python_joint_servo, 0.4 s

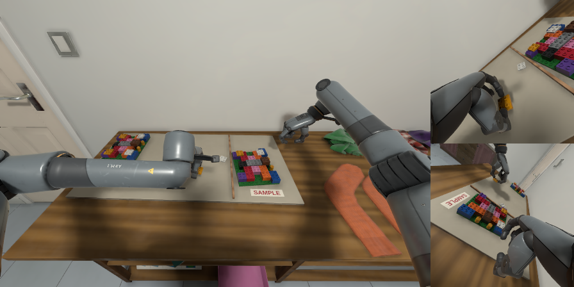R joints 71 48 -41 45 104 -95 -76, 679 -296 100, 0 0 -100, 4 100 0, 16, tips 17 23 108, 26 69 109, 6 44 75, -13 40 66. L joints 70 67 -75 134 46 -79 90, 521 93 76, 0 1 -100, -100 -3 0, 14, tips 17 -25 108, 26 -66 109, 6 -45 65, -13 -42 58. Torso joints 532. Base. Head 3 38. Camera 136 5 500, 79 4 -61, 5 -100 0
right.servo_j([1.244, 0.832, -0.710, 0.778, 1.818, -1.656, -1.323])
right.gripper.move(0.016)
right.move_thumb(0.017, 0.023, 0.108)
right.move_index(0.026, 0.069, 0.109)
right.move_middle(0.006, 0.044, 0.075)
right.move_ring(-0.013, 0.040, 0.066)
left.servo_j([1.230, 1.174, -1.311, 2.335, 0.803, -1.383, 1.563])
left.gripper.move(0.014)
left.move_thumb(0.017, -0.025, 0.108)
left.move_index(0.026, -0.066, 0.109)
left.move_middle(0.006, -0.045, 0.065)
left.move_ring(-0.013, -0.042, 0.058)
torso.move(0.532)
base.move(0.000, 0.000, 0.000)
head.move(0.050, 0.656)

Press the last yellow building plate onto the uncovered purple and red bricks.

right.servo_j([1.239, 0.829, -0.710, 0.774, 1.818, -1.651, -1.329])
right.move_ring(-0.013, 0.040, 0.067)
left.servo_j([1.336, 0.752, -1.344, 2.095, 0.809, -1.630, 1.789])
left.gripper.move(0.000)
left.move_thumb(0.017, -0.028, 0.107)
left.move_index(0.025, -0.061, 0.107)
torso.move(0.538)
